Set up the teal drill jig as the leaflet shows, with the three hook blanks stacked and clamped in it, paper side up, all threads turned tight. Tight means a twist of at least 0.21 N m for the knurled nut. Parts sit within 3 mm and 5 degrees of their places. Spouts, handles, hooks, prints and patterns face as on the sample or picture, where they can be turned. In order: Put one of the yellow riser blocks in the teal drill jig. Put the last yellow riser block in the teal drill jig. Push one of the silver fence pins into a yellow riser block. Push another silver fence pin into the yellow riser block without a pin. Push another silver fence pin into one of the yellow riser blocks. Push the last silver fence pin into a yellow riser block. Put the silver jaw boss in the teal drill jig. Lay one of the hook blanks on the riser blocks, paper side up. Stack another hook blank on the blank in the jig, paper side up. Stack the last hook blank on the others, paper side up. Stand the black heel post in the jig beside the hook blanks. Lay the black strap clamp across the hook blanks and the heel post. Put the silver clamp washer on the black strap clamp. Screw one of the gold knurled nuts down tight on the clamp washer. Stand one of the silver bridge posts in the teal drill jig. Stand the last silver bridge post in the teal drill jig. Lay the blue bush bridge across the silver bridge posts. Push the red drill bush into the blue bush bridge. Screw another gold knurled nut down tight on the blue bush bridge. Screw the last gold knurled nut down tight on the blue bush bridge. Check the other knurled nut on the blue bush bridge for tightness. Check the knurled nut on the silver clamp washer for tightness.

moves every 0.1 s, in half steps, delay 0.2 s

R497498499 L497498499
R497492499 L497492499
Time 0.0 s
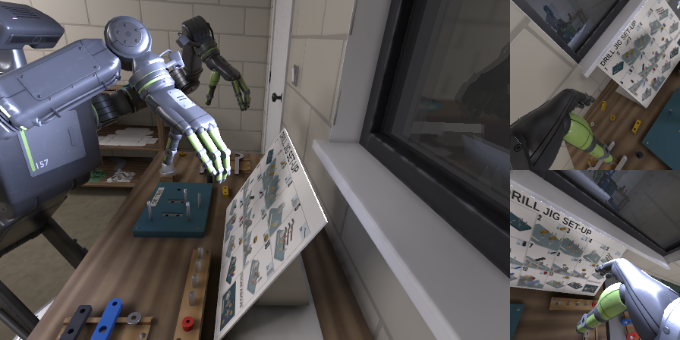C525 R472554370500600500594500466096t515488623i521606624m504606625r487607622l472604602e392539338 L476547466500600500406500535096t515512623i521394624m504394625r487393622l472396602e431542534

R497480499e500484500 L497480499e502484499
R496464499e500466500 L496464499e500466500
R496452499e500456500 L497450497e499454498
R497448497e501454504 L497446499e502454495
R497448499e501454504 L497448499e503456497
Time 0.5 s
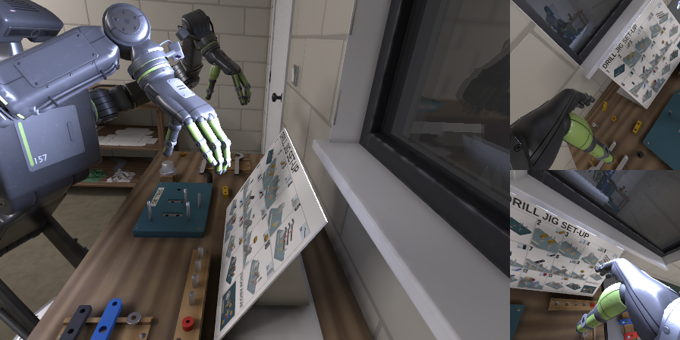C525 R472549370500600500594500466096t515488623i521606624m504606625r487607622l472604602e392535338 L476542466500600500406500535096t515512623i521394624m504394625r487393622l472396602e431538534

R497454499e501458502 L497454499e500458500
R497460499e500462500 L496458499e500460500
R496460499e500462500 L496458499e500462500
R496460499e500462500 L497460497e502462499
R497468499e501466497 L497468497e501464502
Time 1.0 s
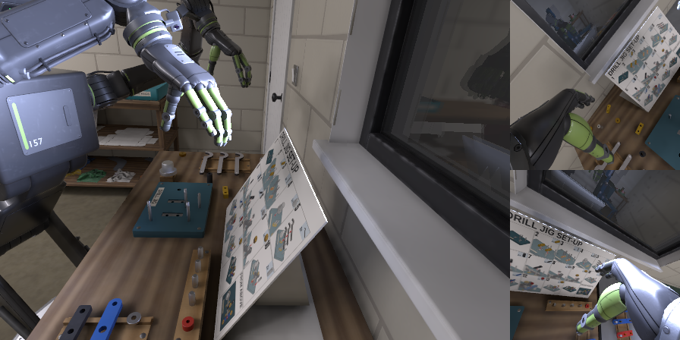C525 R472535370500600500594500466096t515488623i521606624m504606625r487607622l472604602e392521338 L476528466500600500406500535096t515512623i521394624m504394625r487393622l472396602e431524534

R497482497e501480496 L497482499e499478504
hold
L496500499
hold
hold
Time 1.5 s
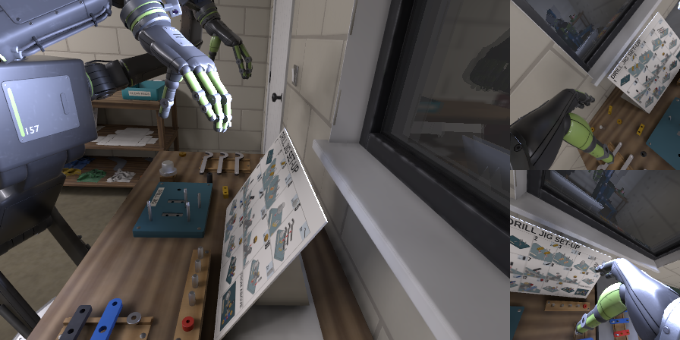C525 R472531370500600500594500466096t515488623i521606624m504606625r487607622l472604602e392516338 L477524466500600500406500535096t515512623i521394624m504394625r487393622l472396602e431519534

hold
R497498499
Ri501500500m501500500r500484501l500495502
Ri502500500r500456492l502471507
Ri502500500m502500500r502439465l506443491
Rr503455448l507443463
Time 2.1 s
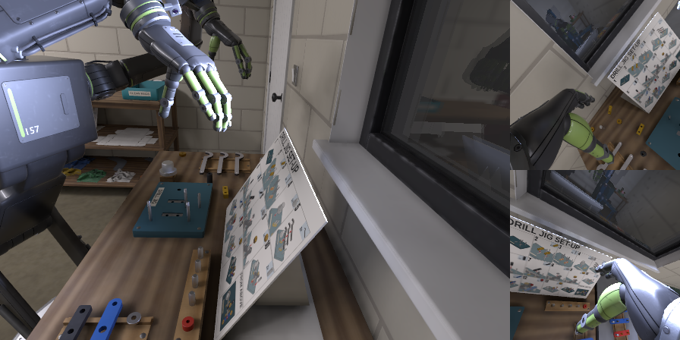C525 R472531370500600500594500466096t515488623i522605624m504606625r487595623l472600604e392516338 L476524466500600500406500535096t515512623i521394624m504394625r487393622l472396602e431519534

Rl504470455
Rl500494469
Rl500500491
Rr500500496l501500496
hold
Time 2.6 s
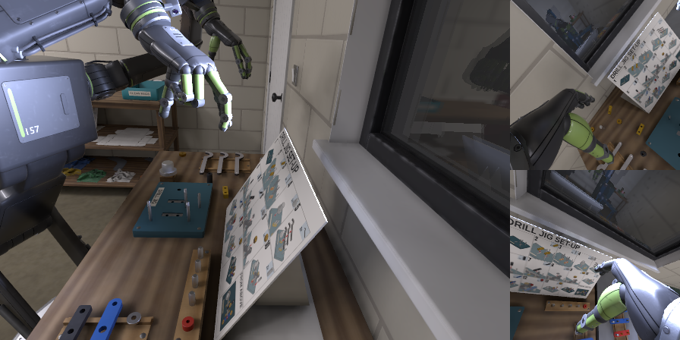C525 R472531370500600500594500466096t515488623i523606624m506606625r490540570l478539563e392516338 L476524466500600500406500535096t515512623i521394624m504394625r487393622l472396602e431519534

Rr500500498 Li501500500r500516501l500505502
Rr500500499 Li502500500m501500500r500543492l502529507
Li502500500m502500500r502561465l506557491
Lr503546448l507557463
Ll504530455
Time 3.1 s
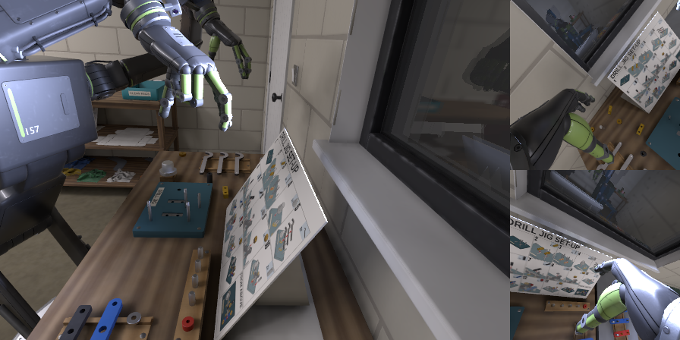C525 R472531370500600500594500466096t515488623i523606624m506606625r490540567l479539560e392516338 L476524466500600500406500535096t515512623i522395624m504394625r487415621l472407607e431519534

Lr501503482l500506469
Ll500500491
Lr500499496l501500496
B504506505
Lr500500498 B512518514
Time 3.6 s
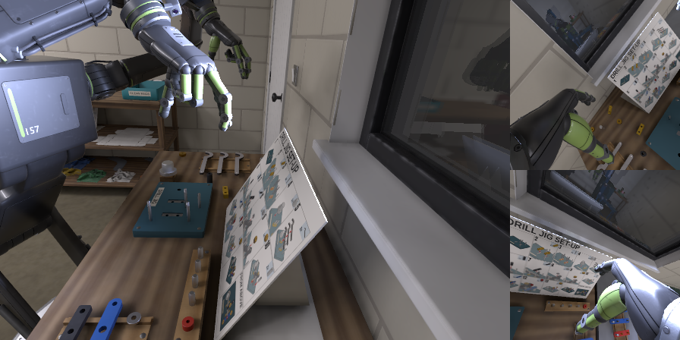C525 R472531370500600500594500466096t515488623i523606624m506606625r490540566l479539560e392516338 L476524466500600500406500535096t515512623i523394624m506394625r490461570l478461562e431519534

Lr500500499 B520531524
B526540530
B527543531
B524538528
B517526520
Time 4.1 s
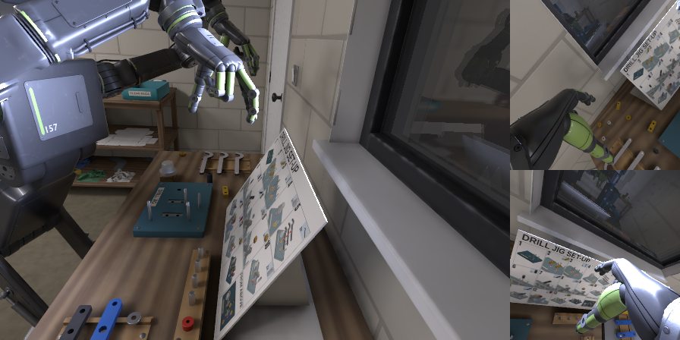C525 R486531386501600501596500472096t515488623i523606624m506606625r490540566l479539560e409516350 L484524482500600500404500529096t515512623i523394624m506394625r490460566l479461560e435519548

B508512509
hold
hold
hold
L510504511
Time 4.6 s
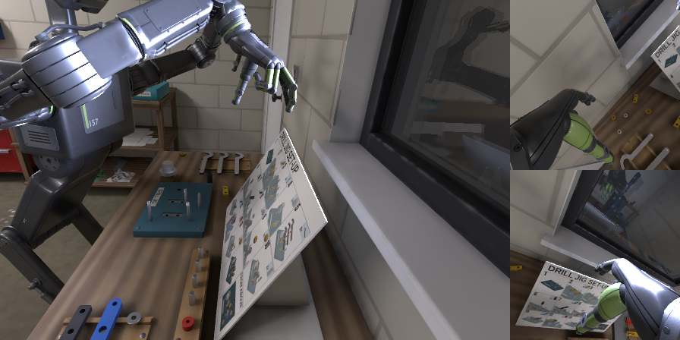C525 R500531403501600500597499477096t515488623i523606624m506606625r490540566l479539560e424516361 L493524499500600500403500524096t515512623i523394624m506394625r490460566l479461560e440518561

hold
hold
hold
hold
hold
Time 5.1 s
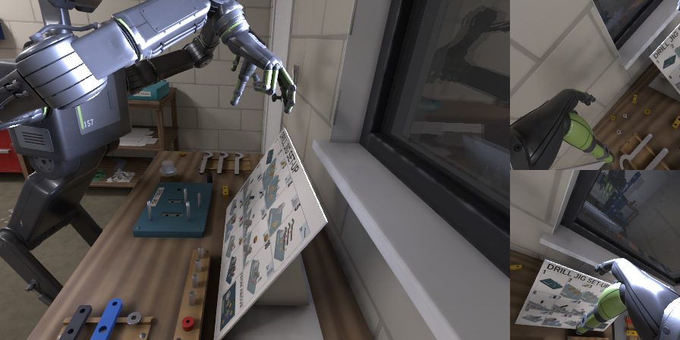C525 R501532405500600500597500478096t515488623i523606624m506606625r490540566l479539560e426516362 L494524501500600500403500523096t515512623i523394624m506394625r490460566l479461560e440519562

Rt500504501i500494501m500495500 L502504493t500496501i500506501m500505500
Rt500512501i500485501m500488500 L512516492t500488501i500515501m500512500
R501500502t500512501i500486501m500488500 L528536488500502500500t500488501i501514501m500512500
Rt500513500i501489500m500488500 L541554484500508500500t500488500i501505500m500511500
Rt500512500i501489500m500488500 L550570481500520500500t500490501i500503500m500505500r500500499l500500499
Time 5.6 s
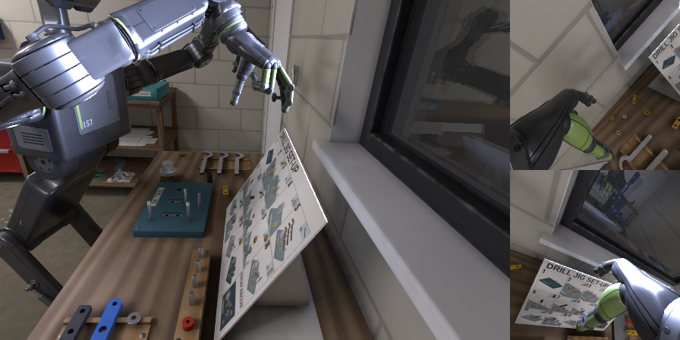C525 R500531404500600500597500477091t515493624i523597626m506600625r490540566l479539560e425516362 L495526499500600500403500523091t515507624i523403626m506400625r490460566l479461560e441519562

Rt500513500i500489500m500488500 L552578480500530500500t500497500m500504500r499500500
Rt500513500i500489500m500488500 L550578479500534500500t500489500i499505500m500505500r500500499
Rt500511500i500488500m500488500 L544576474499536498500t500501500i500499500m501500500r500500501
Rt500510500i500494500m500488500 L540574468499538498500i500499500m500499500e520528483
Rt500507500i500494500m500495500 L537574460499538498500m500499500
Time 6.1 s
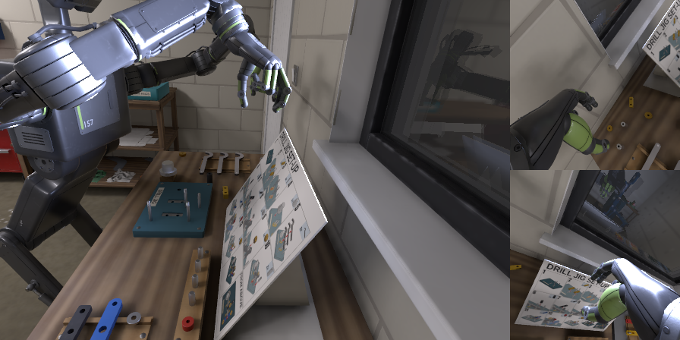C525 R501531404500600500597500477051t515514624i524578626m506581625r490540566l479539560e425516362 L508544494499600500409499542066t515492625i523412626m506412625r490460566l479461559e445528560

Rt500503500m500496500 L536578450499538498500
L534582446499536498500
Rt500507499i499495499m500495499r500501498l500501498 L531584443500532500500
Rt500501500i500500499m500499500r500501500l500500499 L529584442500528500500
Ri500501500m500501500 L524586441499524498500
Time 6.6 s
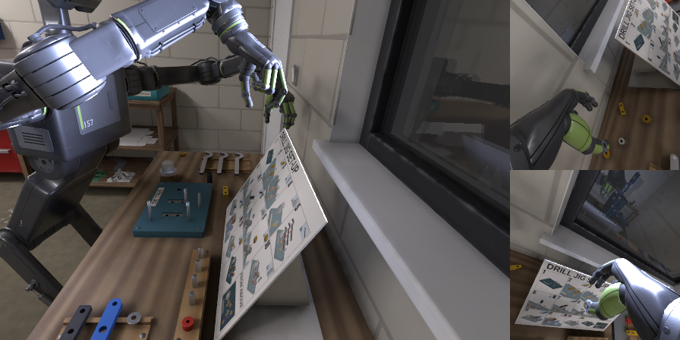C525 R501531404500600500597500477031t515523625i524569626m506569625r490540566l479539560e425516362 L520566483500600500430500571069t515495625i523411626m506411625r490460567l479461559e451537553

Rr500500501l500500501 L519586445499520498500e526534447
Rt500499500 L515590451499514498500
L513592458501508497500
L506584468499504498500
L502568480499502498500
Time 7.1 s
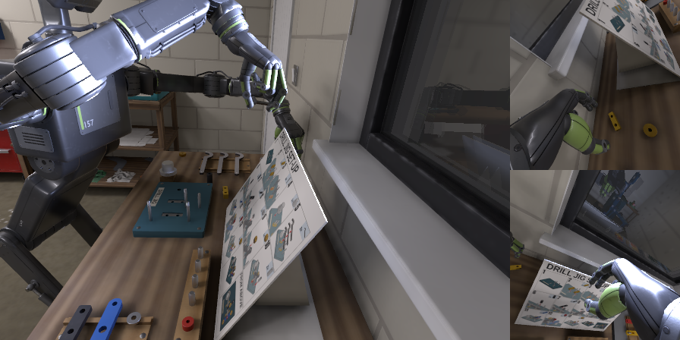C525 R501531404500600500597500477029t515525624i524569625m506569625r490540566l479539560e425516362 L527593467500600500447500585069t515495625i523411626m506411625r490460567l479461559e459550537

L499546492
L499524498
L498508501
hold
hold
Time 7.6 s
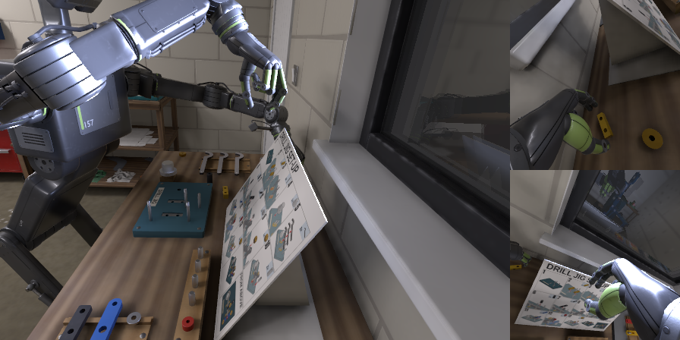C525 R501531404500600500597500477029t515525624i524569625m506569625r490540566l479539560e425516362 L528607463500600500448500585069t515495625i523411626m506411625r490460567l479461559e459556534

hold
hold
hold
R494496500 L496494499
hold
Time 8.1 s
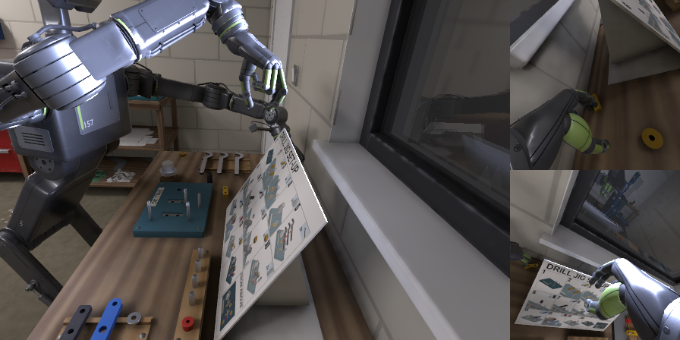C525 R501531404500600500597500477029t515525624i524569625m506569625r490540566l479539560e425516362 L528608463500600500448500585069t515495625i523411626m506411625r490460567l479461559e459556534

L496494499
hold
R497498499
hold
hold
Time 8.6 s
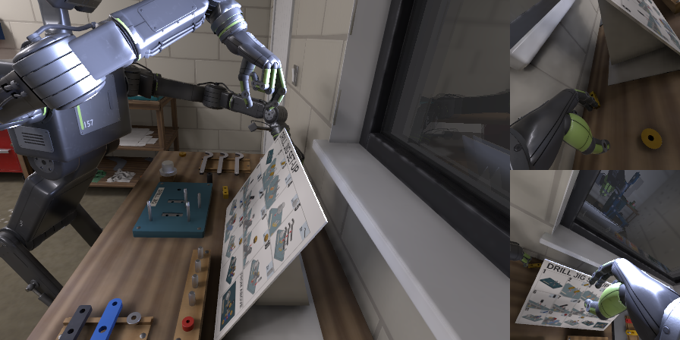C525 R500531404500600500597500477029t515525624i524569625m506569625r490540566l479539560e425516362 L528607463500600500448500585069t515495625i523411626m506411625r490460567l479461559e459556534

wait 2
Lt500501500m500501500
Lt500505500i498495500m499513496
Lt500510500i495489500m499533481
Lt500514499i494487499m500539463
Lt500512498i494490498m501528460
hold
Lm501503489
